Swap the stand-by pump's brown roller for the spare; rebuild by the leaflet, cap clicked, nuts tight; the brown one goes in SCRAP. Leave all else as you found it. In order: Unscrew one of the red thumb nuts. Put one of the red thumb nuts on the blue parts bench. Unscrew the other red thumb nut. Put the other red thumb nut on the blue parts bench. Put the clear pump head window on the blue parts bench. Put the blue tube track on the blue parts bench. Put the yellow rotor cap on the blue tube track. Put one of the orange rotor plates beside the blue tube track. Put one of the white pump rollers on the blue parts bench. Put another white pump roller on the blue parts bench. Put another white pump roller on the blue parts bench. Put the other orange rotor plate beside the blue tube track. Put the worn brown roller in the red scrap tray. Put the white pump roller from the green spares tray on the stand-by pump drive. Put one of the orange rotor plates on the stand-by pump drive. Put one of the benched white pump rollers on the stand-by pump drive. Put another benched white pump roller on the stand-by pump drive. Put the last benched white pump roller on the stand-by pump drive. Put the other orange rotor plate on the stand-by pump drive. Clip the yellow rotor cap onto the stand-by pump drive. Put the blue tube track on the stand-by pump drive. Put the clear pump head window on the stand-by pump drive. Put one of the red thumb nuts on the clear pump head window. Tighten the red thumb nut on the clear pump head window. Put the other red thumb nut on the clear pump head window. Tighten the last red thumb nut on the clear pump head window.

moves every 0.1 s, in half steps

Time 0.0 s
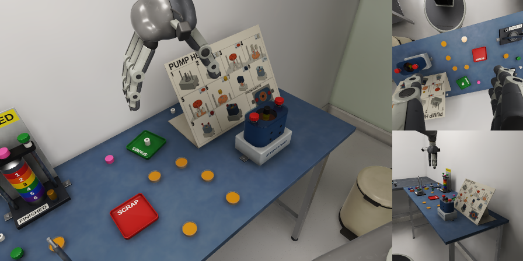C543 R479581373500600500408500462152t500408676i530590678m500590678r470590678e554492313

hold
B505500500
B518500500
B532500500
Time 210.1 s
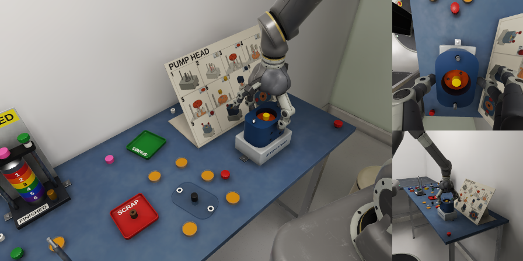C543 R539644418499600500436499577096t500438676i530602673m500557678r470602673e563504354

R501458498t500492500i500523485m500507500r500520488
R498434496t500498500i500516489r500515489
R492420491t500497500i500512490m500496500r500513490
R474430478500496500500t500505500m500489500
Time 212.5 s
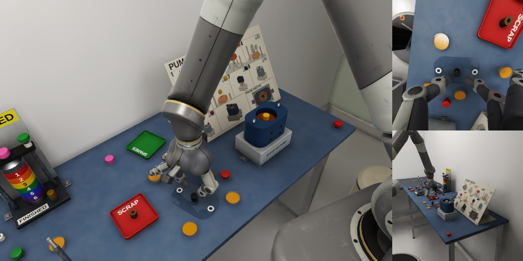C543 R483662366497600502419497558029t500473676i530622660m500525678r470625657e528506344

Ri500504496
R500498500
Ri500503497
Ri500503497
hold
R500502500
R500510500i500503497
R500522500
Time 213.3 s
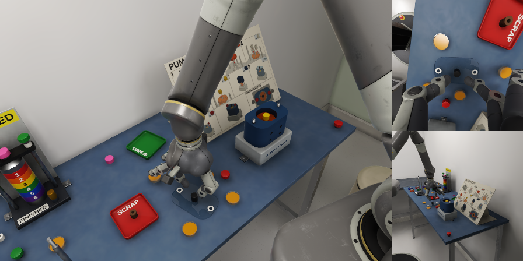C543 R483663366497600502418497558030t500473676i530620661m500526678r470625657e527507345

R500532500
R500538500i500503497
R500530500
R500518500t500504500i500505495m500497500
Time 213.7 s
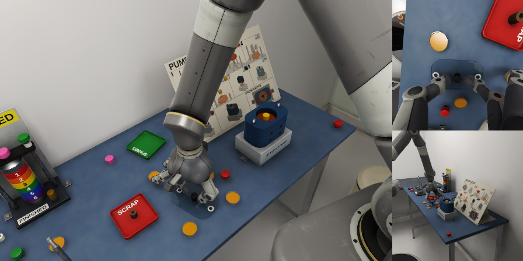C543 R482670366498600502418497558030t500473676i530619662m500526678r470625657e522511347

R502510501t500505500m500496500
Rt500505500m500496500
Rt500505500m500496500
Rt500505500m500496500
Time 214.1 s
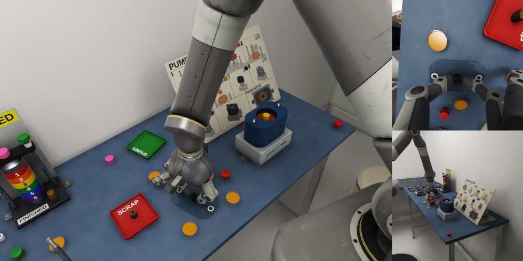C543 R483671367497600502419497558021t500477676i530619662m500522678r470625657e521512348

Rm500496500
R500500500t500506498i500505495m500491497r500499501
Rt500518492i500502498m500472487r500494505
R500496500t500529485i500498501m500458475r500493506
R500478500t500526486i500495504m500461478r500492506e521488498
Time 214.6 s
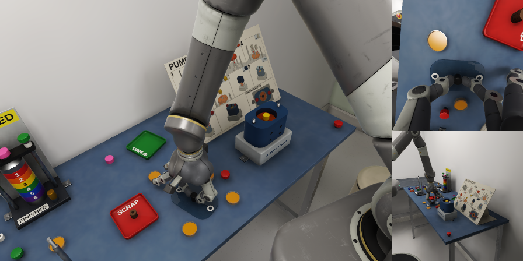C543 R483671366497600502418497558013t500481675i530616664m500518677r470620661e522512348

R502454501t500526488i500495504m500462480r500492506
R513428510t500525488i500497502r500492506
R524408518i500498502m500461479r500492505
R539408531i500498501m500462479r500492505
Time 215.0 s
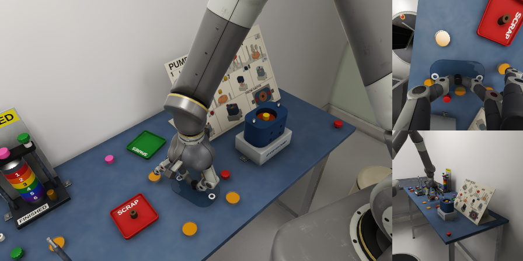C543 R485656368497600503418496558013t500482675i530610669m500518677r470611668e534503343

R551418545i500498501r500492505
R561432555r500492505
R567444560r500492505
R574454565
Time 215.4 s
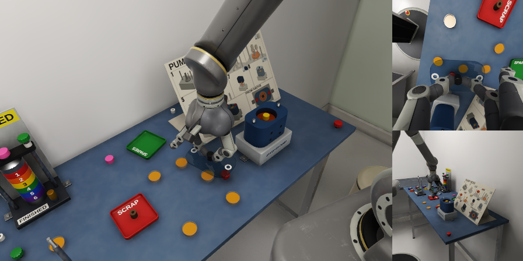C543 R498641380497600502418496558013t500482675i530603673m500518677r470601674e549496338

R574462565
R571466563500490500500
R565468556500476500500
R559472551500456500500
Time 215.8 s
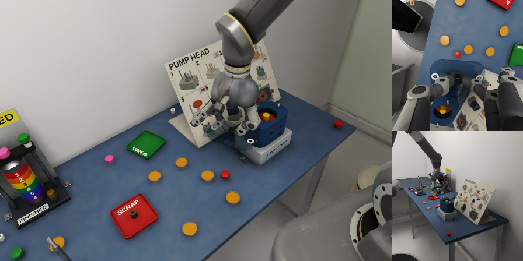C543 R513633394496600502414496550013t500482675i530603674m500518677r470598676e558494336

R553476547500438500500
R551476545502430501500
R554478545502428501500
R555480546500426500500
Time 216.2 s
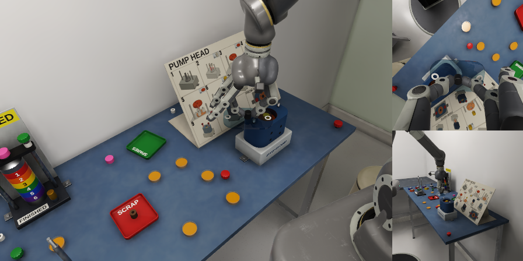C543 R525627404495600500400495502013t500482675i530603674m500518677r470598676e566495338

R553484549500426500500
R556494552499424502500
R554506548499428502500
R539522534502448501500
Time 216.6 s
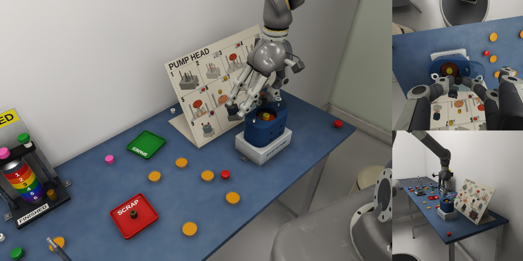C543 R537626415495600496415493448013t500482675i530603674m500518677r470598676e575499346

R521532518502470501500
R506526505500488500500
R500514503
hold
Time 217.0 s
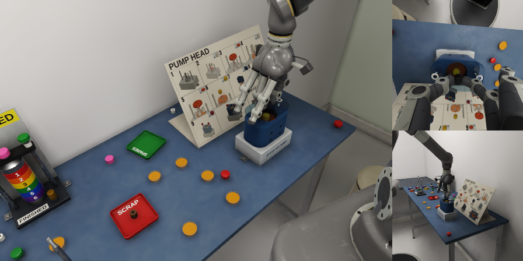C543 R540631418494600495423493436013t500482675i530603674m500518677r470598676e577502350

hold
hold
hold
hold
R502504501500498500500
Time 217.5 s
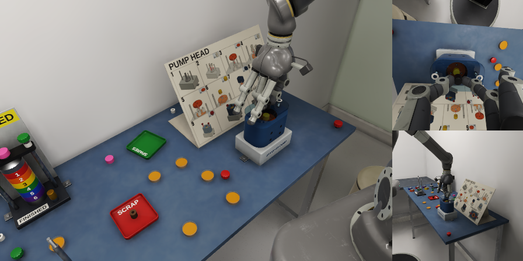C543 R540631418495600496423493437013t500482675i530603674m500518677r470598676e577502350

R502508501
R502512501
R502514501
R500516500
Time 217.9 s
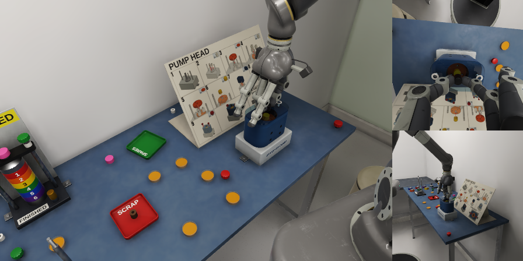C543 R540634418495600495423493436013t500482675i530603674m500518677r470598676e577503352

R500518500
R501512498
hold
hold
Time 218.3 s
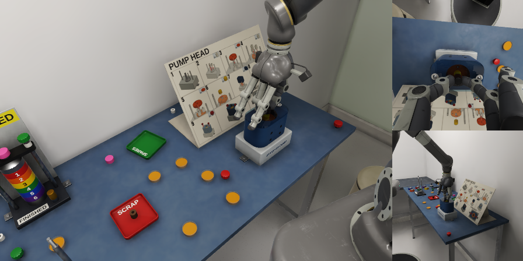C543 R540636418495600496423493436013t500482675i530603674m500518677r470598676e577504353

hold
R499502502t500519492i500504498m500469485
Rt500507498i500502499m500489496
R500502500t500499500i500499500m500501500
Rt500498500i500498501m500502500
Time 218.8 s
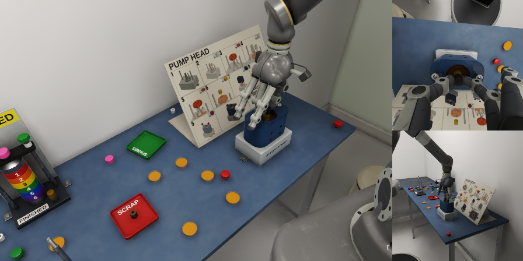C543 R540636418495600496423493436016t500481675i530603673m500520678r470598676e577504353

Rt500496500m500502500
R498500499t500495500i500497502m500503500
R498482499t500492501i500511493m500504500r500513492
R498458499t500492501i500516489r500515491
R495434494500498500500t500495501i500513491r500516490
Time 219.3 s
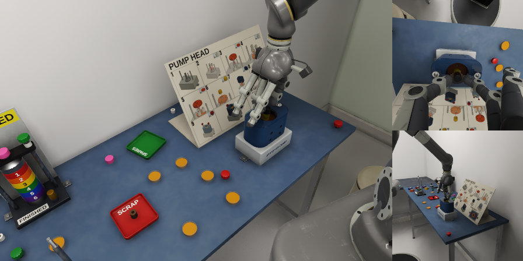C543 R540632418495600496423493436027t500474675i530611668m500524678r470607670e577502351

R486424485501496498500i500507495m500502500r500514490
R467450470501494498500t500498500i500506495m500502500r500510492
R449490455498492499500t500499500r500507494
R439530445498492499500i500505496r500505496
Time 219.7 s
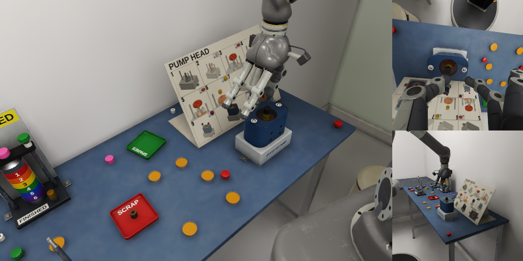C543 R535622413495600497426494433031t500471676i530618663m500526678r470620661e573497342

R437554443501490498500i500505496r500505496e483504512
R439568442501490498500i500505496
R439572445500490500500
R441576446502488501500
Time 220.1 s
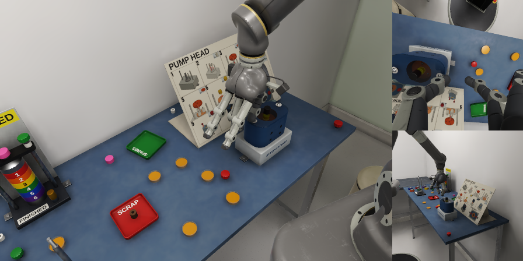C543 R520636399497600496432495427032t500471676i530623658m500527678r470623658e568499347

R444578448502488501500r500502498
R449580452500490500500i500501499
R455582459501490498500
R469572472
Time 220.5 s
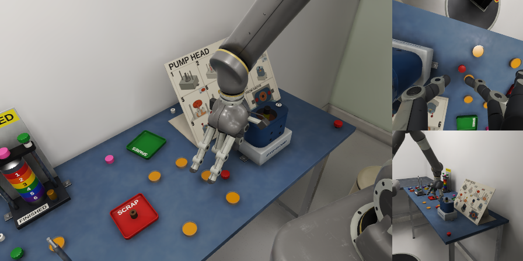C543 R509652389498600497437496422032t500471676i530624657m500527678r470623659e558506357

R483556482502496501500
R494534491
R500518497
hold
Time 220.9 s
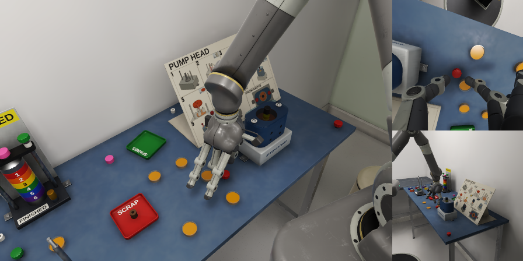C543 R506663386498600497439497421032t500471676i530625657m500527678r470623659e553510361

hold
hold
R500500500
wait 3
R500510500
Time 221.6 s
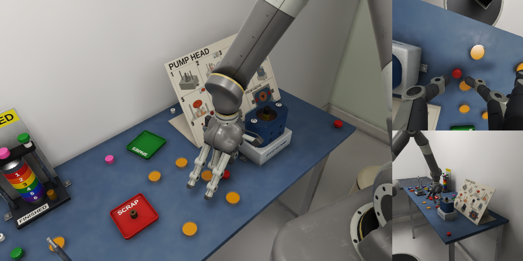C543 R506663386498600497439497421032t500471676i530625657m500527678r470623659e553510361

R500522500
R500532500
R500536500
R500530500r500503497
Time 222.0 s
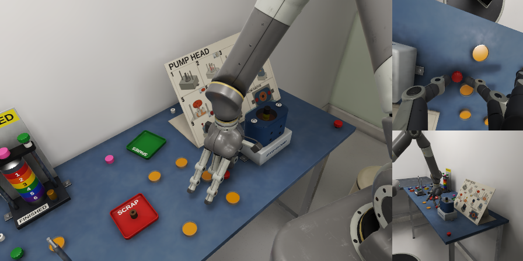C543 R506668386498600497439496421032t500471676i530625657m500527678r470623659e550514365

R500520500t500504500m500496500r500502498
R500510500
R503504500t500504500m500496500
Rt500504499i500499501m500494498r500502498
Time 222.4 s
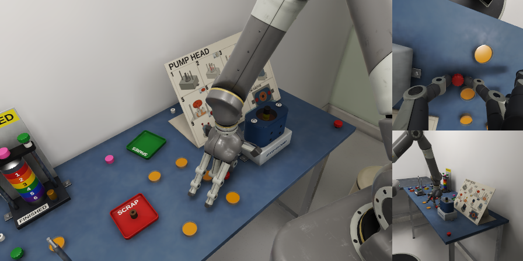C543 R506672386498600497439497421026t500474676i530625657m500524678r470622660e548516366

R500500500t500514495i500495504m500477491r500499500
Rt500524490i500493506m500463482r500496503
Rt500526489i500493506m500463482r500494505
Rt500524490i500492506m500466484r500494504
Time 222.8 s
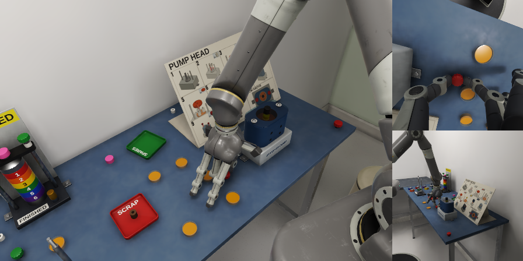C543 R506673386498600497439497421021t500476675i530619662m500520677r470614666e548516366

R500496500t500522491i500492506m500469485r500496503
R500480500t500520492i500492506m500471487r500496503
R503460502500496500500t500518493i500492505m500473489r500494504
R513436510500480500500t500517494i500492505m500475490r500497502
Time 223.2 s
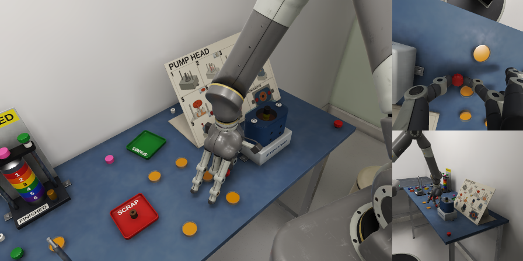C543 R506668386498600498440497420021t500476675i530609669m500521677r470609670e551513364

R522418521500464500500
R533412532500456500500t500516494i500494503m500476490r500499500
R539414539498452499500t500515495m500477491
R542418541498450499500t500514495i500496502m500478492r500498501
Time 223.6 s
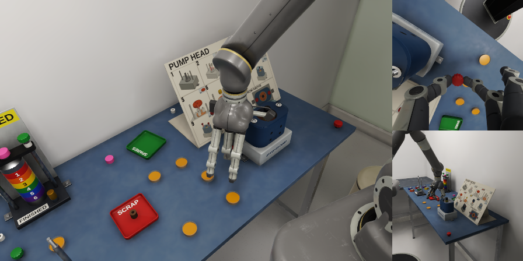C543 R513649392499600497468497405021t500476675i530601674m500521677r470606671e565505356

R544422545497452500500i500496502m500479492r500495503
R547424547499466502500i500496502r500494503
R549430549500482500500t500513495m500480492r500496502
R547446545i500497501r500497501
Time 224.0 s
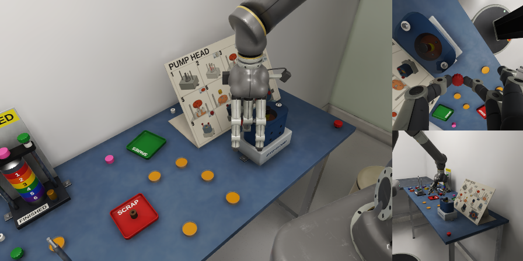C543 R523633402499600497494497400022t500476675i530597676m500521677r470600674e575501349

R537468540r500497501
R526498529r500497501
R514522515r500496502
R506524505
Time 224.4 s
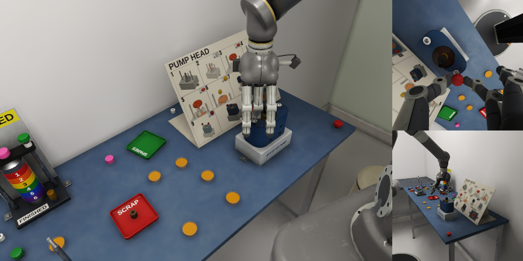C543 R528630409500600496494496400022t500476675i530595676m500521677r470597675e578502350

R502514501
hold
hold
R500500500
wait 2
R500502500
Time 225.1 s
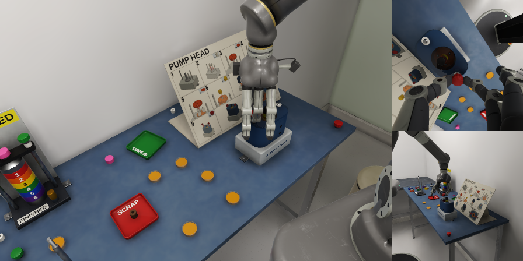C543 R529633409500600497494497400022t500476675i530595676m500521677r470595677e578502351

R500504500
R500508500
R500508500
R500506500
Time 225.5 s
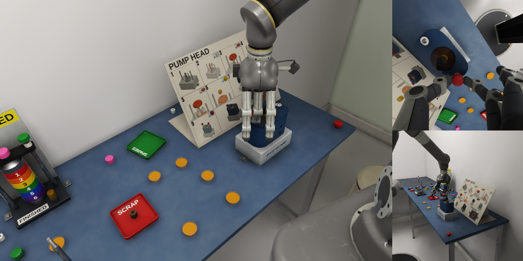C543 R529634409500600496494496400022t500476675i530595676m500521677r470595677e578503352

hold
hold
R503500500500516500500
R503500500500540500500
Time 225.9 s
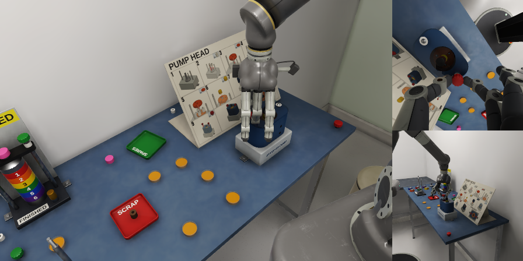C543 R528635409500600496493496400021t500476675i530595676m500521677r470595677e578503352

R503500500500570500500
R504500498500598500500
R502500497500608500500
R502500497500608500500
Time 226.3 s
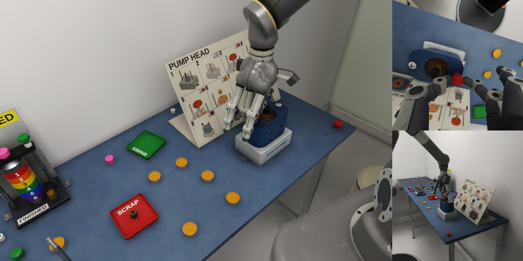C543 R529635409498600497438496421021t500476675i530595676m500521677r470595677e573501349

R502500497500608500500
R502500497500608500500
R501500498500606500500
R500500497500602500500
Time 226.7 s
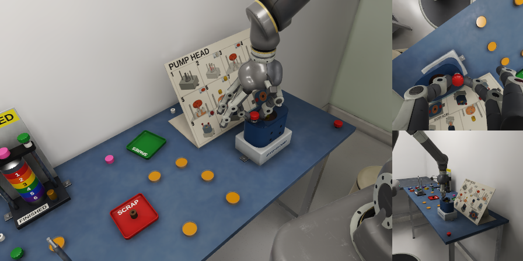C543 R529635409496600500400496491022t500476675i530595676m500521677r470595677e567498346

R500500497500602500500
R500500497500602500500
R500500497500602500500
R500500497500602500500
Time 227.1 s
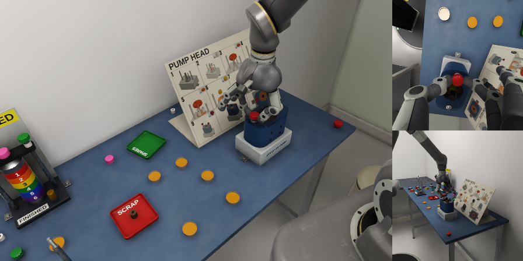C543 R529635409498600503430496571021t500476675i530595676m500521677r470595677e561497343

R498500499500602500500
R498500499500602500500
R498500499500600500500
R498500499500600500500
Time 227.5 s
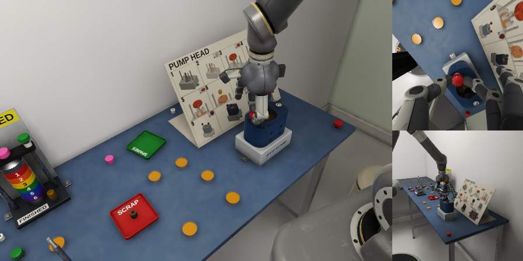C543 R529635409500600504491496600021t500476675i530595676m500521677r470595677e555496341

R498500499500600500500
R497500500500600500500e482502497
R499500502500602500500
R499500502500604500500
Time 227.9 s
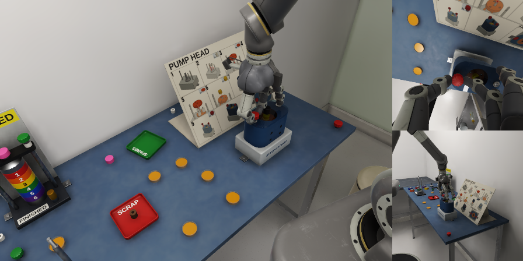C543 R529635409502600502571497570021t500476675i530595676m500521677r470595677e550497340

R499500502500608500500
R499500502500610500500
R499500502500610500500
R500500503501610498500
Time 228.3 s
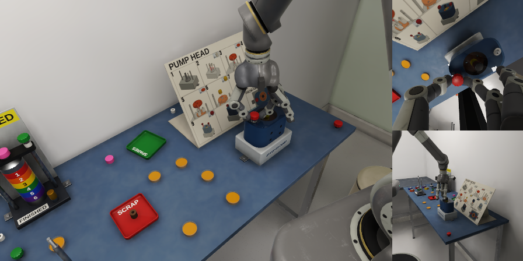C543 R529635409503600500600497505021t500476675i530595676m500521677r470595677e544498340

R502500501501610498500
R502500501500612500500
R502500501500596500500t500507498m500490497
R502500501500564500500t500499500m500500501
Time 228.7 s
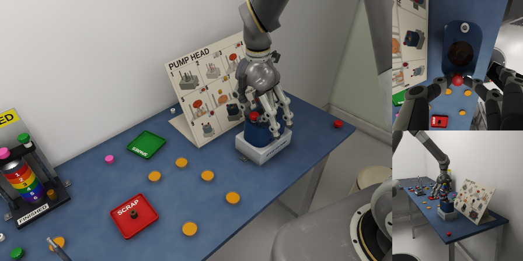C543 R529635409502600497564496423022t500476675i530595676m500521677r470595677e538499339

R502500501500516500500t500498500m500502500
R503500500500468500500t500497500m500502500
R501500498500426500500m500502499
R500500500500398500500
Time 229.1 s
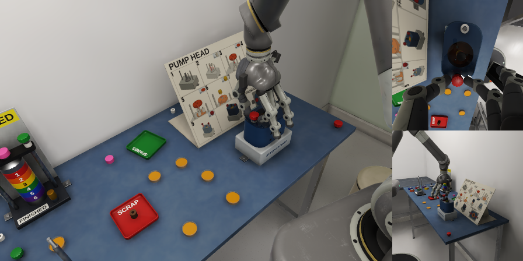C543 R529635409503600498577496436028t500473675i530595676m500524678r470595677e539499339

R500500500500388500500i500502499m500502500r500502499
R500500500500388500500t500499500i500515492r500516491
R500500500500390500500i500517491r500517491e533492502
R500498497500392500500t500499500i500516490m500501500r500516490
